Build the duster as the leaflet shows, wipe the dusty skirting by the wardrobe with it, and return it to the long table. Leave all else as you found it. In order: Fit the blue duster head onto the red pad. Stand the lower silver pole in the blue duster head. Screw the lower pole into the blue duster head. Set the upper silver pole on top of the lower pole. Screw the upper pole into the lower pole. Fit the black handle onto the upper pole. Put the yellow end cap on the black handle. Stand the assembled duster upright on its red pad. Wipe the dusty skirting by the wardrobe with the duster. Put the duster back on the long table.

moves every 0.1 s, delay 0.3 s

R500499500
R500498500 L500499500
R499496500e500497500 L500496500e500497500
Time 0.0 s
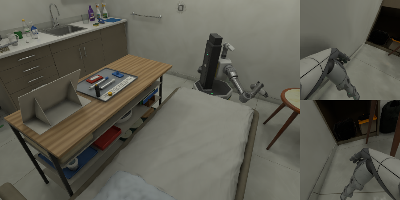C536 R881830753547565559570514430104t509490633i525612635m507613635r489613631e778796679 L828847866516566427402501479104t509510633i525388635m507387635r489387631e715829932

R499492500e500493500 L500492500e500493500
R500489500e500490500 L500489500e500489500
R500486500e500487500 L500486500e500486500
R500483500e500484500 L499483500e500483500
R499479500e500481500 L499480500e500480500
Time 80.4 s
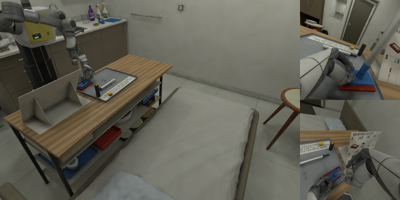C536 R355633584499597525505526403029t515528634i526575636m506571634r489570631e298547536 L359689595482556419403502523011t516463634i526437635m507434636r489457571e296677714

R502500501500447500500e483504481 Lm498494504
R502500501500441500500i500499500m500499500
R501500501501439500500e479505479
R501500502501439500500 Lm498495503
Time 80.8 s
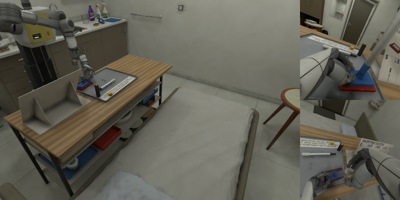C536 R355633585485597521552526419034t515526634i525576636m506576635r489576631e293548531 L359689595482556419403502523011t516463634i526437635m507434636r489457571e296677714

R500499502501439499500
R500500503501439500500e487502489
R500499503501439500500 Lm498496503
R500499503501440500500
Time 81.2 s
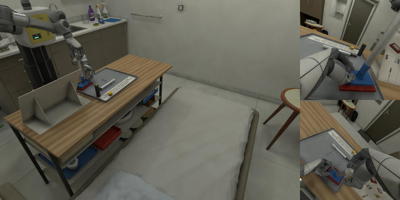C536 R355633585473596502596527489034t515526634i525576636m506576635r489576631e286551524 L359689595482556419403502523011t516463634i526437635m507435636r489457571e296677714

R499499502501442500500 Lm498496502
R499500502501442500500 Lm498497502
R498500502501440500500
R497499502501439501500e516520507
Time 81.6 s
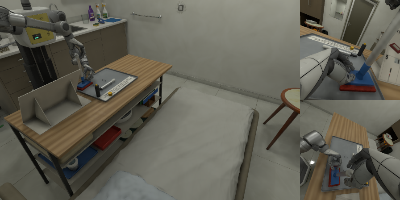C536 R355633585481596481570527566034t515526634i525576636m506576635r489576631e284551522 L359689595482556419403502523011t516463634i526437635m507435636r489457571e296677714

R497499501501439501500
R497499501500439501500 Lm498498502
R497500500500439501500e523514518
R497500499499439502500
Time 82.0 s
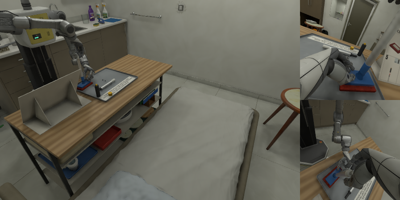C536 R355633585503596474494526596034t515526634i525576636m506576635r489576631e290559524 L359689595482557419403502523011t516463634i526437635m507435636r489457571e296677714

R498499499499439501500e520507519
R498500499499439501500 Lm498499502
R499500498499439501500t500501500i500498500m500499500r500499500e514504515
R499500497499439501500t501504500i500495500m500495500r500495500
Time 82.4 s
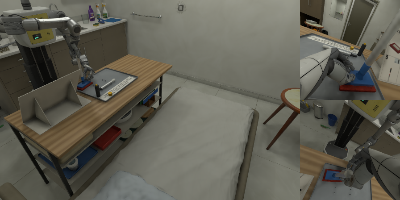C536 R355633585522596485421527556034t515526634i525576636m506576635r489576631e298564531 L359689595482556419403502523011t516463634i526437635m507435636r489457571e296677714

R500499497499440501500t501507500i500495500m500492500e507499509
R500500498499449500500t501504500i500494500m500495500r500495500e504494506 Lm498499502
R500500499499461500500t501504500i500494500m500495500r500495500e502484506
R500499499499477500500t500502499i500498499m500499499r500493500 Lm498500502
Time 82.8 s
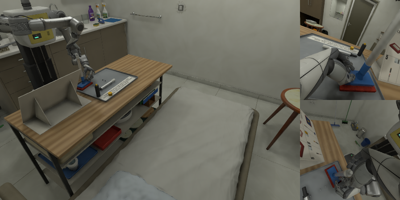C536 R355633584525596508407526475026t515529634i525572636m506571635r489572631e302565535 L359689595482556419403502523011t516463634i526437635m507435636r489457571e296677714

R500499500499492500500t502518494i499490496m500495498r500495500
R499500500500509500500t504534485i497481492m500491496 Lm498500501
R499500501500523500500t505543478i497474489m499489495
R498499501500539500500t505541479e501499501 Lm498500501
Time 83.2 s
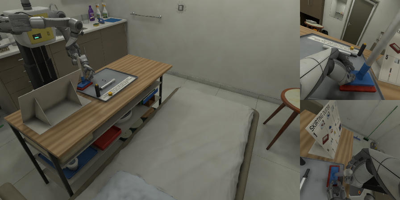C536 R355633585521597515423526442019t516533634i525569635m506567634r489565632e302561536 L359689595482556419403502523011t516463634i526437635m507435636r489457571e296677714

R498499502500552500500t505542478i495473488m500490496r500498500
R499500501500560500500t504538481i491474489m500495499
R499500500500561500500t504534484i490477491m500500501
R498500499500562500500t503528489i489481493m500502502
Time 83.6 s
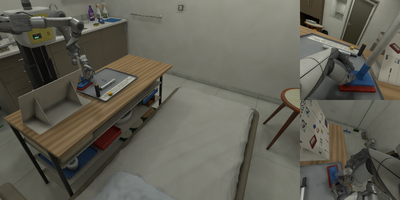C536 R355633585526597503404526487010t516537632i532568635m506559631r489564632e302561537 L359689595482556419403502523010t516463634i526437635m507436636r489457571e296677714

R498500499501562500500t502520493i488484494m501505502e483497482
R499500500501562499500t501513496i494485495m501508503
R500501500501562499500t501507498i495488497m501510504
R501501500501562499500t500504499i496490497m501511504e479485484 Lm498497502
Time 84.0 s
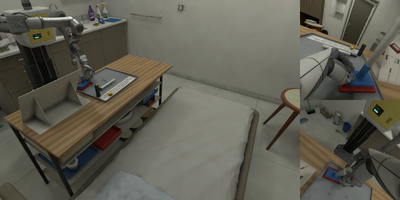C536 R355633585518597481429526566011t517537633i528571636m505558632r489563631e298561532 L359689595482556419403502523009t516463634i526437635m507438635r489457571e296677714

R501501500501561499500t501506498i497489497m501510504
R500501501501560499500t501510497i497484495m501508503 Lm498496502
R500500501501560499500t502518494i498485495m500496498e484473496
R501500500501558499500t503528489i498481493m500491496 Lm498496503
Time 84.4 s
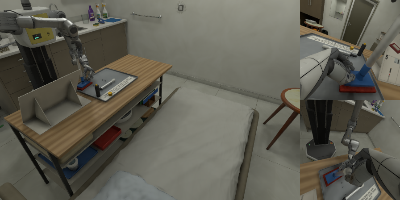C536 R356634584498596473506527596018t516534634i525569635m506566635r489563631e290555526 L359689594482556419403502523009t516463634i526437635m507438635r489457571e296677714

R501500500500556500500t504531487i498480492m500492496
R500500500500557500500t504531487i497479492m500495498r500499500 Lm498495504
R500500500500558499500t504531488i497478492
R500500500500559499500t503530488 Lm499494504
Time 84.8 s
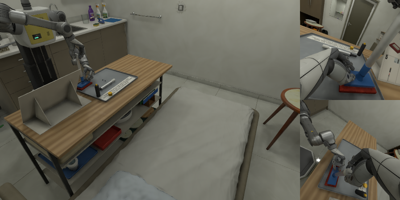C536 R355634584479596483576527559015t516534633i525568635m507563633r489563631e285545525 L359689594482556420403502523009t516463634i526437635m506438634r489457571e296677714

R500500499500560499500t503528489i497480493e510498509
R500501500500561500500t502524492i496482494m500497499 Lm499493504
R500501500499561500500t502520493i496484494m500498499
R500501500499562500500t502518494i497485495m500499500e522494524 Lm499493504
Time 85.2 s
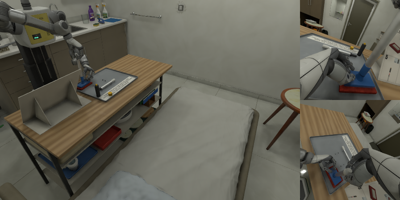C536 R355634584474596505595526482015t516535634i526568636m507563634r489562631e286543527 L359689595482557420403502523009t516463634i526437635m506438634r489457571e296677714

R500501499499562500500t502517495i498487496 Lm499493504
R500501499499556501500t501510497i499493498m500500501
R500501500499545501500t500501500i500499500m500500499e516497520 Lm499493504
R500501501499530501500t500500499i500501500m500501500r500501500
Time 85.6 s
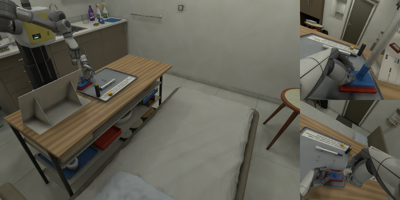C536 R355634584488597523547526415016t516534634i525568636m506562634r489562631e293541534 L359689595482557420403502523010t516463634i526437635m507437635r489457571e296677714

R501501501499515501500t500499500 Lm498492505
Ri500501500m500501500r500502500
Ri500501500m500501500r500502500
Rt499497500i500504500m501504500r500505500
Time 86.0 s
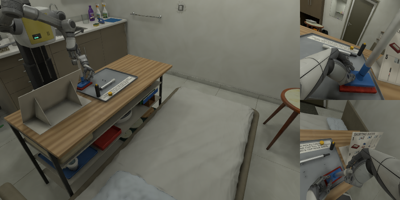C536 R355634584499597525504525403019t515532634i525570636m506564634r489562631e298540540 L359689595482557420403502523010t516463634i526437635m507436635r489457571e296677714

Rt499494500i500508500m501511501r500511500
R500500501500499500500i500507499m501513501r500511500
R500500500500490500500i500502500m500511501r500508500
R501500500501477500500i500498500m499502501
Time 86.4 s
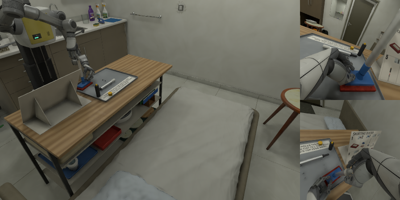C536 R355634584499597525503525403027t515529634i525575636m507569634r489568631e298540540 L359689595482557420403502523010t516463634i526437635m507436636r489457571e296677714

R502500500501461500500m499498500
R502499501501449499500e484503480
R501500501500442499500 Lm498493503
R501500502500439500500
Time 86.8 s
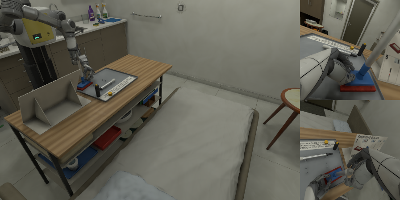C536 R355634585490597524533526409035t514526634i525576636m506577635r489576631e295542537 L359689595482556419403502523010t516463634i526437635m507436636r489457571e296677714

R501500502501439500500e481506480
R501500502501439500500
R500500502501439500500 Lm498494504
R500500503501439500500e492501493
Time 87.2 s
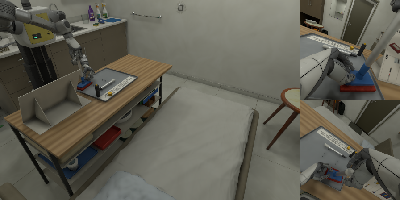C536 R355634585475596508590526467034t514526634i525576636m506576635r489576631e288543528 L359689595482556420403502523010t516463634i526437635m507436635r489457571e296677714

R500499502501441500500
R500499502501444500500
R499500502501443500500e505528493
R498500502501441500500
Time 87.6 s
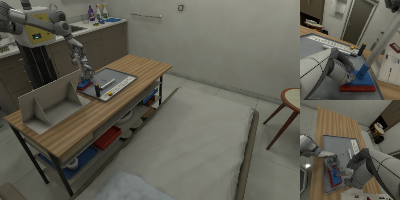C536 R355634585477596485583527548034t514526634i525576636m506576635r489576631e285544526 L359689595482557420403502523010t516463634i526437635m507436635r489457571e296677714

R497500501501440501500 Lm498495503
R497499501501440501500
R497500501500439501500e521520513
R497500500500439501500
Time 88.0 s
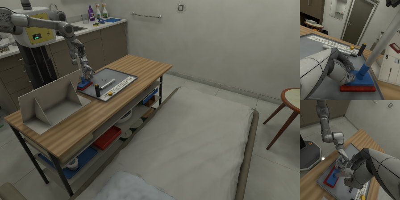C536 R355634585496596474519527594034t514526634i525576636m506576635r489576631e288555524 L359689595482557420403502523010t516463634i526437635m507436635r489457571e296677714

R497500500499439501500e521511518
R497500499499439501500
R498499498499439501500e518502519
R499500497499439501500i500499500r500499500e516498518
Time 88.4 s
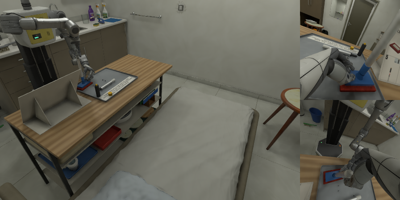C536 R355634585518596480439526574034t514526634i525576636m506576635r489576631e296562529 L359689595482556419403502523010t516463634i526437635m507436635r489457571e296677714

R499500497499439501500t501503500i500495500m500497500r500496500
R500500497499439501500t501507500i500494500m500493500r500495500e508499510
R500500498498447500500t502509500i500494500m500490500r500495500
R500499498498459500500t501504500i500494500m500496500r500495500
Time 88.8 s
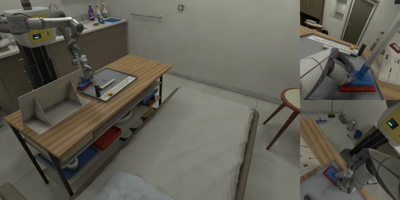C536 R355634585526596501404526499033t515526634i525574636m506575635r489575631e301563535 L359689595482556419403502523010t516463634i526437635m507436635r489457571e296677714

R500500499499475500500t500498500m500496500r500495500
R500500499500489500500t501517494i498489496m500497498r500494500
R500500500500505500500t504535485i497481492m500492496
R500500501499520500500t504534486 Lm499495503
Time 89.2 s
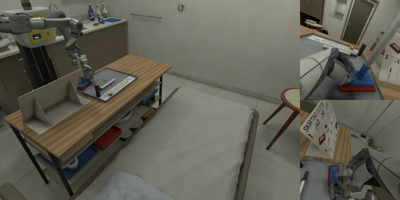C536 R355634585521597515421526444021t515531634i525569636m506568635r489568632e302563536 L359689595482556419403502523010t516463634i526437635m507436635r489457571e296677714

R499500501499536500500t503532487i498480492e501497502
R499500501500550499500t504536483i497477490m500493497
R499500502501559499500t504538482i496475490m500492497 Lm498495503
R499500501501562500500t505539481i496474489m500491497r500498500e491497490
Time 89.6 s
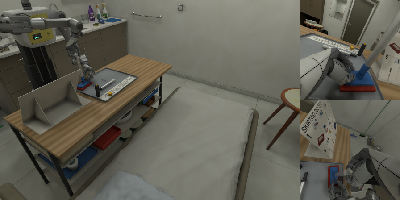C536 R355634585524597509410525464016t516534633i525568635m506564633r489564631e303563537 L359689595482556419403502523010t516463634i526437635m507436635r489457571e296677714

R499500501501562500500t505542479i496471488m500490497r500497500
R500500501500562500500t505544477m500490496
R499500500500562500500t505543477m499494497e482492483
R499501499501562500500t505541478i489470486m500498499
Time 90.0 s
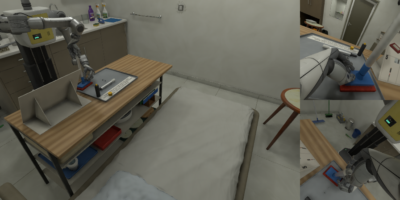C536 R355634585523596487415526545012t516535633i530567635m506561633r489562632e300562534 L359689595482556419403502523010t516463634i526437635m507436635r489457571e296677714

R500501499501562499500t505540478i488469485e478484483
R501501499501562499500t505540478i490467484m500501501
R501501500501561499500t505540478m500503501e481476491
R502501501500559499500t505540478i494467485 Lm498492504
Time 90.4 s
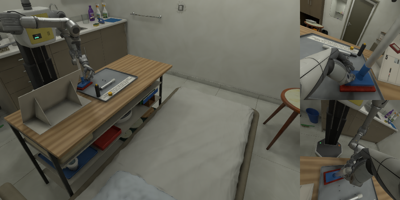C536 R355634585505596473481527594009t517538633i528570636m506555631r489561631e292557527 L359689595482556419403502523010t516463634i526437635m507437635r489457571e296677714

R502501501500558499500t505539479i495468486m501504502 Lm498491505
R502501500500557499500t505539479i494465484 Lm498491505
R502501499499557499500t505539478i494464483 Lm498491505
R502502499499557499500t505539479 Lm498490505
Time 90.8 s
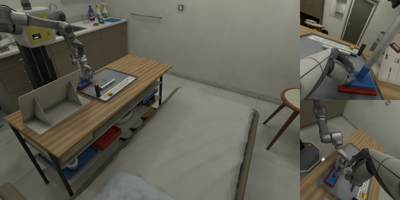C536 R355634585483596479559527576009t517538633i526571636m506555631r489561631e286547525 L359689595482557420403502523009t516463634i526437635m506438634r489457571e296677714

R501502499499558500500t505539479e506498506 Lm499490505
R501502498499561500500t505539479 Lm499490505
R502502498499562500500t505539479e516496516 Lm499490505
R501502498499562500500t505538479m500504502 Lm499489505
